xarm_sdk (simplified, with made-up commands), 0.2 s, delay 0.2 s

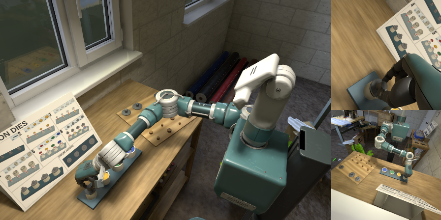R 549 213 78, 0 1 -100, 92 38 0, 4, tips 16 34 124, 16 61 125, 7 45 63, -10 42 56, -22 41 51. Base. Camera 118 525 889, 30 -70 -65, -90 -44 6
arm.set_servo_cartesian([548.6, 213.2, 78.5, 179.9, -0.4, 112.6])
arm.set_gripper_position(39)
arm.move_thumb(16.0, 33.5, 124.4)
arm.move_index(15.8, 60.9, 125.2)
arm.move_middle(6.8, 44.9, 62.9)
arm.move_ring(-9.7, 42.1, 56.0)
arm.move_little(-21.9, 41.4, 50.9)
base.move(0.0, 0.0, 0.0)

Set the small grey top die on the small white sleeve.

arm.set_servo_cartesian([548.3, 213.0, 72.8, 179.8, -0.4, 112.6])
arm.set_gripper_position(60)
arm.move_thumb(15.9, 31.3, 124.5)
arm.move_index(15.4, 63.0, 125.2)
arm.move_middle(6.8, 44.9, 62.8)
arm.move_ring(-9.7, 42.2, 56.0)
arm.move_little(-21.5, 41.5, 50.8)
